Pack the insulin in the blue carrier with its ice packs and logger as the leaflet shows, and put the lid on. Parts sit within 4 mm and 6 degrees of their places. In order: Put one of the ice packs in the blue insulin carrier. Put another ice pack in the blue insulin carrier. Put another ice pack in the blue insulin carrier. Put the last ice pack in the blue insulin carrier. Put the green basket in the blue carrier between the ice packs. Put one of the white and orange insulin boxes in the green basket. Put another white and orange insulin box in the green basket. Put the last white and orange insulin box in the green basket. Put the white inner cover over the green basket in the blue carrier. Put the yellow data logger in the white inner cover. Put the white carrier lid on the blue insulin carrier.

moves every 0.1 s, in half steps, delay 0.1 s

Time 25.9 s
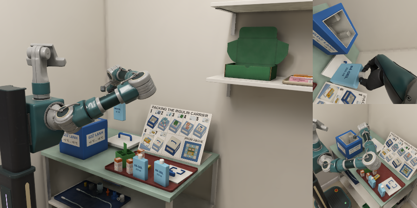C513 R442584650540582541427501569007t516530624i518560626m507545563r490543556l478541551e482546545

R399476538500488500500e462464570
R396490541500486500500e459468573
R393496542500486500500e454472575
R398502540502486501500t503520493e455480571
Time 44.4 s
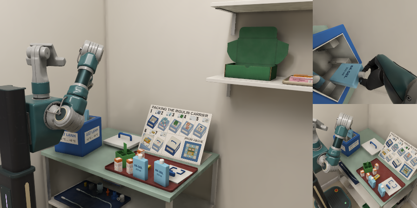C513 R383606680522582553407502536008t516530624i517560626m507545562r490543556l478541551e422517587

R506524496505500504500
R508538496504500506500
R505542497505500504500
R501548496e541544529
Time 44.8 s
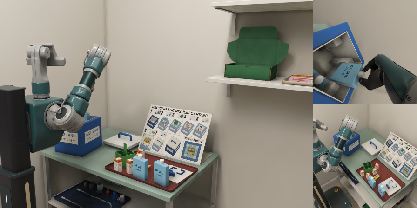C513 R384612680520581555407498536008t517530624i517560626m507545562r490543556l478541551e430521589

R499552497e530542531
R497556497e523544533
R498556499e521546530
R499550497e516542527
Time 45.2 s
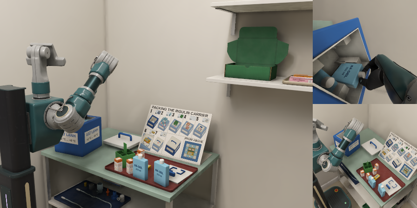C513 R384623679520581556407498536008t517530625i517560626m507545562r490543556l478541551e437530595

R499542497e516538522
R497532497e513530517
R496526499e508524513
R498512499e504514508
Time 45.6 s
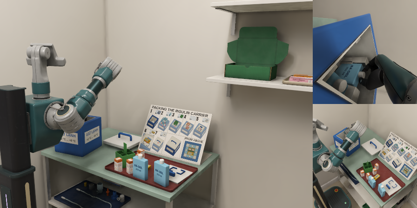C513 R384632679520581556407497536008t517530625i517560626m507545562r490543556l478541551e440537600

Re501506503
R499498497
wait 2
R501498496
R506498496500502500500
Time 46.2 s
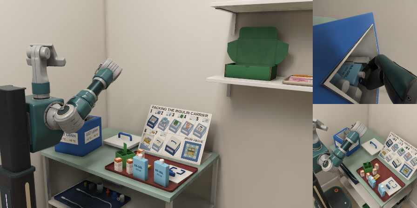C513 R384633679520581556407498536008t517530625i517560626m507545562r490543556l478541551e441539601

R511498493
R513498492500504500500
R518500491500506500500
R520500492500506500500
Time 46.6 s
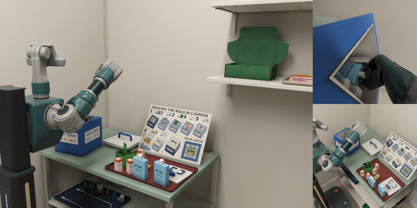C513 R385633679520581556407497537008t517530624i517560626m507545562r490543556l478541551e442539600

R520498490500506500500
R518498489500506500500
R516498491
R511500493501504498500e501496496
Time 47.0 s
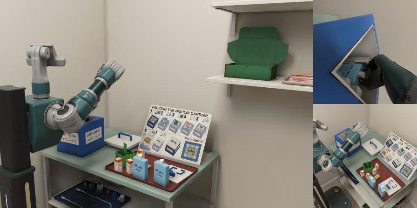C513 R390633677522581555409497541008t517530624i517560626m507545562r490543556l478541551e445539598

R508500494e501496498
R506498496e500498500
Re503500499
hold
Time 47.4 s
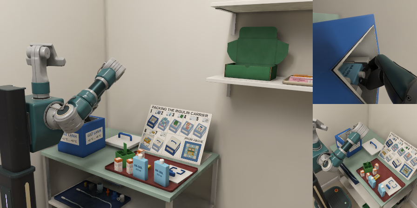C513 R392633676524580555410498543007t517530624i517561626m507545562r490543556l478541551e446538597

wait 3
R501500498t500510497i501488496
Rt500499500i500499500
Ri500501500
Rt500498500i500501500
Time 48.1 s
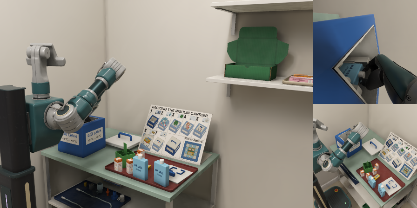C513 R392633676524580555410498543009t517529624i516562627m507545562r490543556l478541551e446538597

Rt500498500i500501499
Rt500497500i500501499
Rt500492500i500509499m500499504r500498503l500500502
Rt499494500i499509499m500499506r500499503l500499503
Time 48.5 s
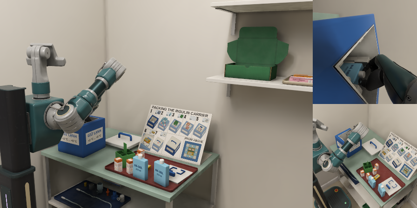C513 R392633676524580555410498543012t517527624i516565626m507545562r490543556l478541551e446538597

Rt499497500i499506499m500500507r500498506l501498506
Rt499500500i499500500m500500506
R497488497m500500506r500500504l500500503
R497468497r500500502l500500502
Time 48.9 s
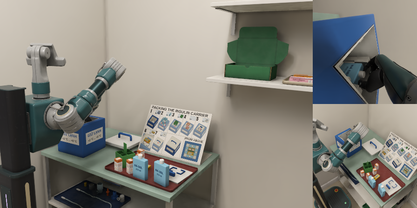C513 R392633676524580554410498543021t516523624i515572625m507544570r490541562l479539556e446538597

R499440496r500500502l500500502
R503416492499500502500
R513414475495502503500r500499502
R530432449491504503500l500500501
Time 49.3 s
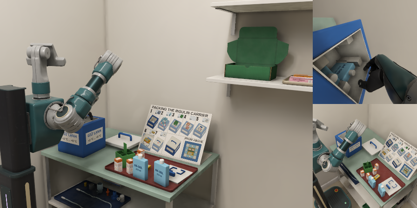C513 R393619675523581554410497543020t516523624i515571626m507544574r490541565l479539559e443529591

R544458424487504506500
R555480411485504508500
R559498406482504509500
R560506404480506508500
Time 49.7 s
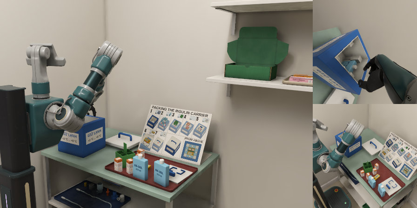C513 R403612659521586546411497546020t516523624i515571626m507544574r490540566l478539560e445518575

R551510418483506507500
R534508444
R523508463493502502500e520504471
R518506470493502502500e528510473
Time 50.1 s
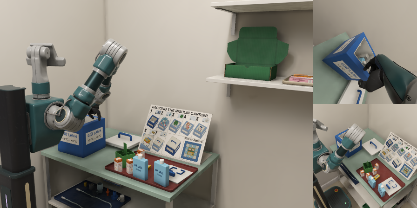C513 R412613644518591538413497549020t516523624i515571626m507544574r490540566l478539560e451515561

R520504471493502502500e537516470
R521504469493502502500e541520467
R528506461492502504500e550530458
R537510447490504505500e570546437
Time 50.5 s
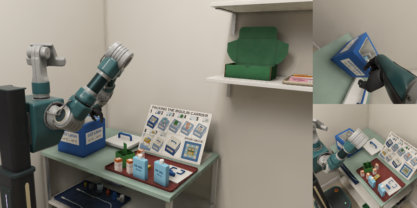C513 R417615637516593533413498550020t516523624i515571626m507544574r490540566l478539560e458518554

R548512434487504506500e580564419
R559514425485504508500e584586401
R565516418483504507500e580604388
R572516417483506507500e567620381
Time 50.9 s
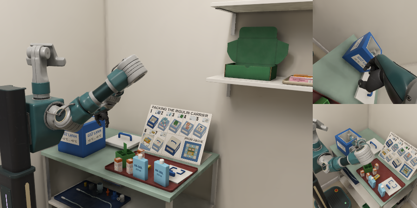C513 R426617625513596525415497552020t516523624i515571626m507544574r490540566l478539560e473531538

R573516419482506509500e552632382
R573516419482506509500e532640391
R577516422482504509500e515640398
R579516423484504509500e498634413
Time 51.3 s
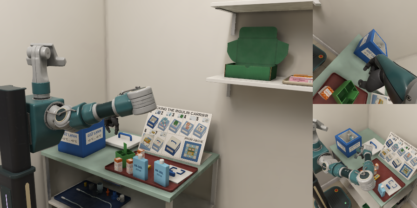C513 R443621605506599513418498557020t516523624i515571626m507544574r490540566l478539560e484558513

R580518424484504509500e486616423
R582518424482504509500
R584516425482504509500
R583514429482504509500e480542459
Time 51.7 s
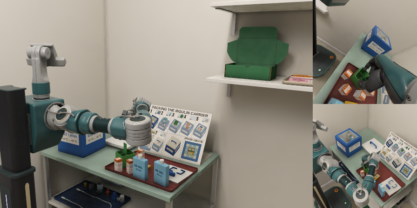C513 R461625588499600502420498560020t516523624i515571626m507544574r490540566l478539560e482582497

R579514434484504509500e483524469
R567512444487504508500
R553508456489502507500
R535502472492500504500
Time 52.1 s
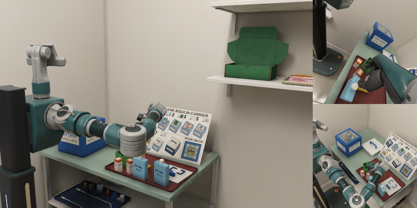C513 R476628575492599492422498563020t516523624i515571626m507544574r490540566l478539560e478589490

R523502482495500503500
R512500489
R507500492
hold
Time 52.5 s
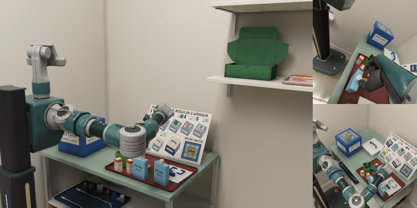C513 R481629571490599489422499563020t516523624i515571626m507544574r490540566l478539560e477590489

hold
hold
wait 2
R496498501
hold
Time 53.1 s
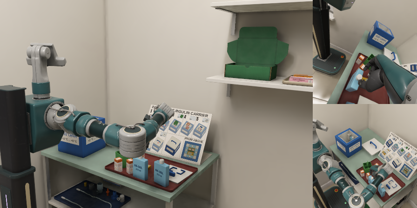C513 R481629571490599489422499563020t516523624i515571626m507544574r490540566l478539560e477590489

hold
hold
R496510501498500499500t500499500i500501500
R496522501
R496532501
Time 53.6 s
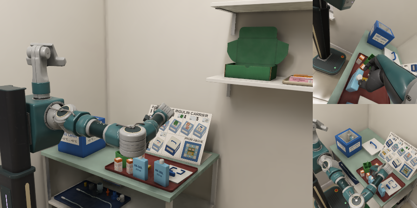C513 R481630571490599488422499563020t515523624i515572626m507544574r490540566l478539560e477589489

R497534501
R498530499
R496522499
R496512499
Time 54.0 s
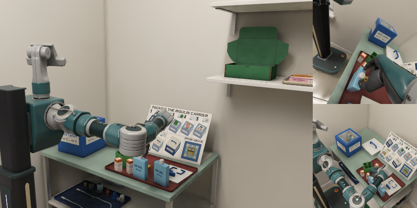C513 R481637571490599488422500563021t515522624i515572626m507544574r490540566l478539560e477589490

hold
R498500499
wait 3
Rt500505500i500494500
hold
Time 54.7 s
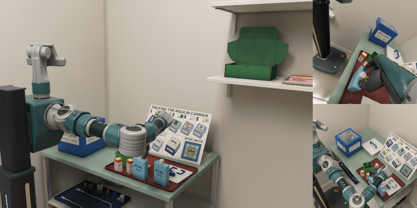C513 R481638571490599488422499563021t515522624i515572626m507544574r490540566l478539560e477589489

Rt500505500i500493500
Rt499504500i500493500
Rt499504500i500493500
Rt500504500i501493500
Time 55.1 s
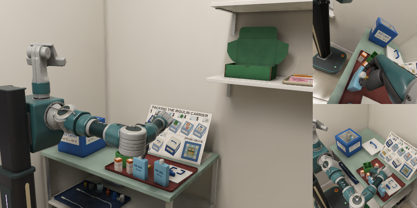C513 R481638571490599488422499563011t515528624i515563626m507544574r490540566l478539560e477589489

Ri501494498
Rt501510497i502488496m500500498r500500498l501500498
Rt502518494i503481492m500500497r500500497
Rt502520493i503480492l501500497
R496488499t502521493i504479492m500500497r500500497
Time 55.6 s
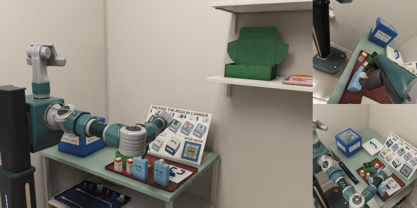C513 R481638571490599488422499563008t515529624i516561626m507544572r490540564l479539558e477589489

R496472501m500500497r500500497l501500498
R495448503m500500497l500500498
R494424504m500500497r500500497l500500498
R489406507
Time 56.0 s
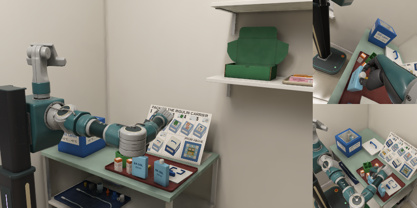C513 R481633571490599488422499563007t514530624i519560626m507544569r490540561l479539555e477589489

R481394513t505520494m500500497r500501497l500501498
R467396523498498499500
R450406536t506520494m500500497l500501498
R434424547498496499500t506520493r499501498l500501498
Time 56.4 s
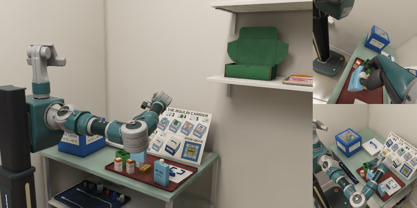C513 R477613574490599488422500563007t514530624i519560626m507544565r490541558l479540553e480585493

R422442558498496499500
R416456563498496499500
R413462566498496499500m500501499r500502499
R413464566501496498500e513440561
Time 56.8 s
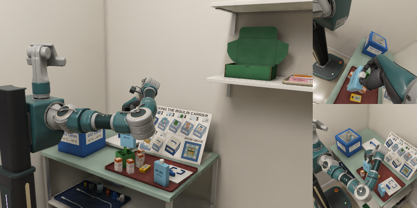C513 R465601584492599486421502561007t516530624i519560626m507544564r490542556l478541551e484575503

R411466565501496498500e509438566
R411468565e504436571
R410470567500496500500e499436578
R412470568500496500500
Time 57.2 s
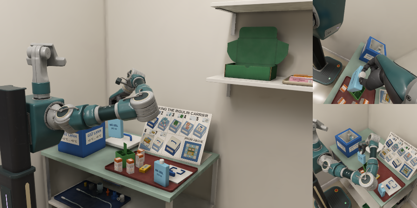C513 R445593599494599485419504558008t516530624i519560626m507545563r490543556l478541551e487562518

R412470568501496498500t505520493
R410470567501496498500
R410470567
R410472567500498500500
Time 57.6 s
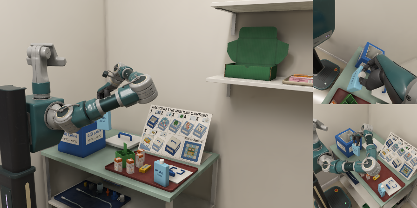C513 R429588612495599484417505555008t517530624i519560626m507545563r490543556l478541551e484549537

R412472568500496500500
R409476569501496498500e451454591
R409482569501496498500e445458589
R408488566501496498500
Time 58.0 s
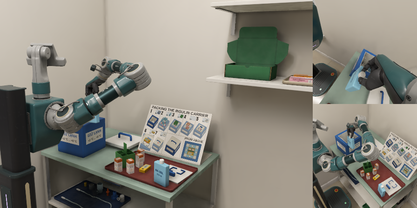C513 R409582628497598483415506553008t519530624i519560626m507545563r490543556l478541551e476538557

R408494566500496500500
R413498566499496497500
R418500561
R430508551500498500500
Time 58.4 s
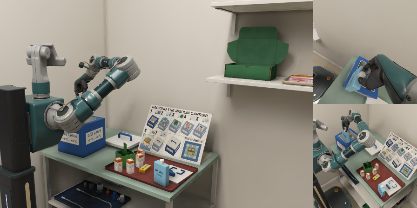C513 R390581642499598482414508550008t519530624i519560626m507545563r490543556l478541551e462533576

R445516539502498501500
R462520525
R476516515501498498500
R484512509
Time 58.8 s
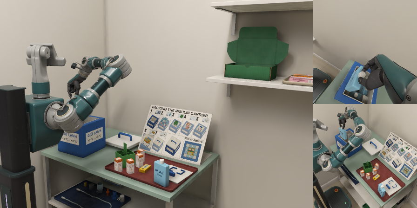C513 R379584651499598482413508548008t519530624i519560626m507545563r490543556l478541551e453533587

R490508505500500500500
R493504502
hold
hold
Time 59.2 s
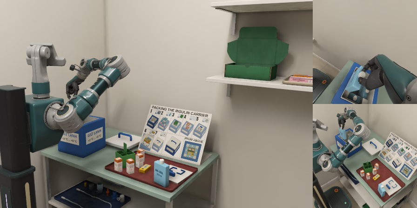C513 R377586653500598482413509548008t519530624i519560626m507545563r490543556l478541551e451534589

R498498499
hold
hold
hold
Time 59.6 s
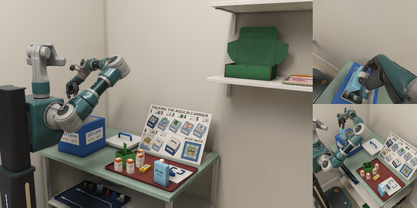C513 R377586653500598482413509548008t519530624i519560626m507545563r490543556l478541551e451534589

hold
hold
R499498497
hold
hold
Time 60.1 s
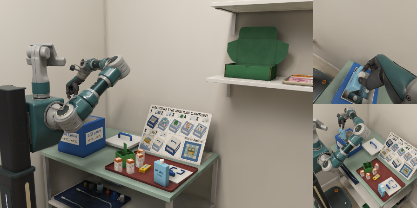C513 R377586653500598482413509548008t519530624i519560626m507545563r490543556l478541551e452534589

hold
R499504504500498500500
R501510509501496503500
R503520509
R502528507501498503500
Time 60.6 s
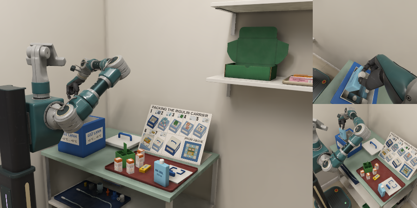C513 R377587653499598482412508547008t519530624i519560626m507545563r490543556l478541551e452535590

R499542502
R496550499
R495548496
R497536497
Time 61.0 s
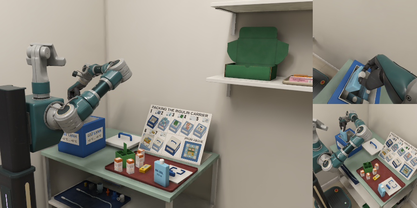C513 R378596654498598482412507546008t519530624i519560626m507545563r490543556l478541551e454539592

R497522497
R496512501
R491504503
R488500504
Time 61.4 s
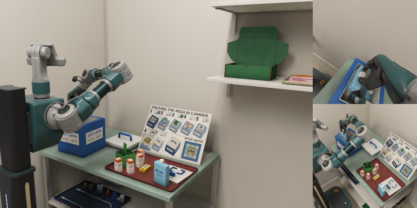C513 R377602654498598482412506546008t519530624i519560626m507545563r490543556l478541551e454541593

R491500501
R496502499502500501500
R501508498501500503500
R503510497501500503500
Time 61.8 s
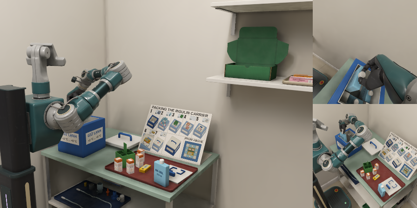C513 R376602655498598483412506546008t519530624i519560626m507545563r490543556l478541551e453541594

R504514495503500505500
R504516493503500505500
R504510495
hold
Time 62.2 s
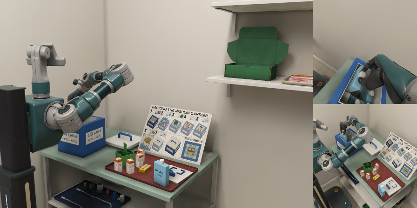C513 R377605654495599484411503546008t519530624i519560626m507545563r490543556l478541551e456543593

R496498499
hold
hold
hold
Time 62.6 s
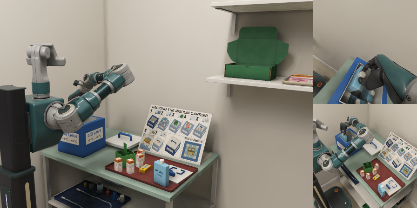C513 R377606654494599484411502546008t519530624i519560626m507545563r490543556l478541551e457544593

R500510494503500503500
R501524490507500504500
R502536488507500504500
R499544489505500504500
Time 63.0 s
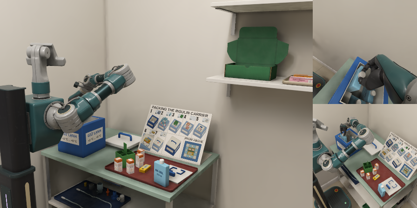C513 R378608653493599487411500546008t519530624i519560626m507545563r490543556l478541551e459545592

R498552493504500501500
R499558497
R496560499
R498558499
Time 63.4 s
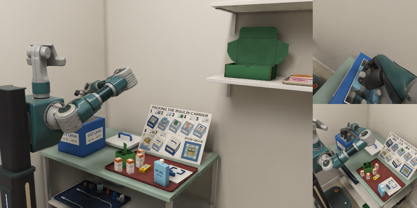C513 R378619652491599489411497546008t519530624i519560626m507545563r490543556l478541551e460549593

R498548499
R496538499
R496530499
R496522499
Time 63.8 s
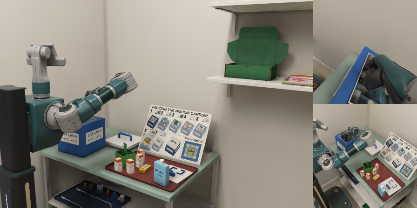C513 R378630652491599489411497546008t519530624i519560626m507545563r490543556l478541551e460553596

R498512499
hold
hold
R498502499t501510497i499488496
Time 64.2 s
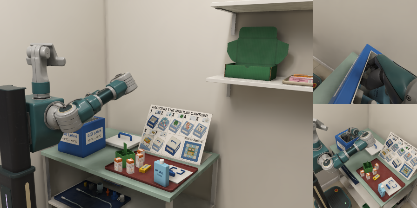C513 R378633652491599490411497546008t519530624i519560626m507545563r490543556l478541551e460555597

Rt500499500i500499500
Ri500501500
Rt500499500i501502500
Rt500499500i500502500
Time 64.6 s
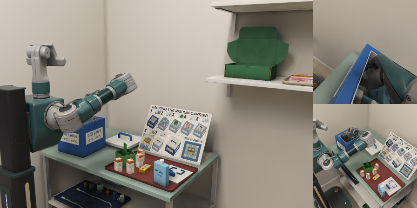C513 R378633652491599490411497546011t519528624i519562626m507545563r490543556l478541551e460555597

Rt500497500i500502500
Rt499494500i499508499m500499504r500498504l500500502
Rt497493500i498506499m500499506l500499503
Rt496494500i497504499m500500506r500498507l501498506
Rt496496500m500500506
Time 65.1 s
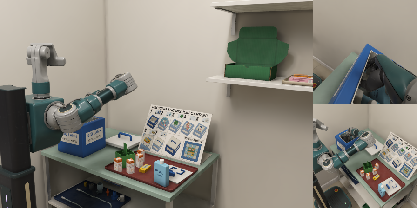C513 R378633652491599489411497546018t518523624i518569626m507544566r490541559l478541553e460555597

R498490499t496497500i498500500m499500505l500500503
R498472499m499499504r500500502l500500502
R498446499t500502500m500500502r500500502l500500502
R496420499t502504500m500500502r500500502
